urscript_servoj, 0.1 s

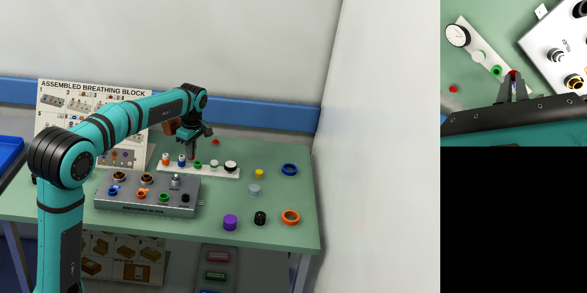R joints 39 6 98 0 75 -87, 572 -413 906, 0 -1 -100, -74 67 -1, 9. Base. Camera -713 -251 1845, 80 -17 -57, -16 -98 5
servoj([0.6788, 0.1110, 1.7123, -0.0022, 1.3095, -1.5109])
rq_move(234)
set_base([0.000, 0.000, 0.0000])

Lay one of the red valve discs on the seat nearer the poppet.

servoj([0.6184, 0.0050, 1.8262, -0.0020, 1.3030, -1.5465])
rq_move(237)
